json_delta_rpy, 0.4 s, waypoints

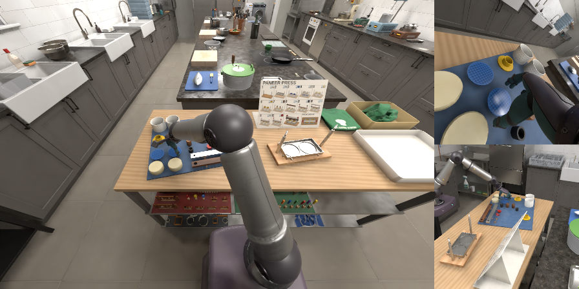R 542 393 898, 0 0 -100, 79 61 0, 84, tips 15 -3 124, 24 96 125, 6 96 125, -10 40 66, -21 39 60. Base. Head 0 48. Camera 21 155 1510, 67 0 -74, 0 -100 0

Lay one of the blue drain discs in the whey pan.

{"arm": {"position": {"x": 1.5, "y": 1.8, "z": -23.6}, "grip": 0.85, "thumb": {"thumb_x": 0.0, "thumb_y": 2.5, "thumb_z": 0.0}, "index": {"index_x": 0.0, "index_y": -2.5, "index_z": 0.0}, "middle": {"middle_x": 0.0, "middle_y": -2.4, "middle_z": 0.0}, "ring": {"ring_x": 0.0, "ring_y": 0.0, "ring_z": 0.1}, "little": {"little_x": 0.3, "little_y": 0.1, "little_z": 0.5}}, "base": {"forward": -0.1, "left": 0.1, "turn_left": 0.0}}
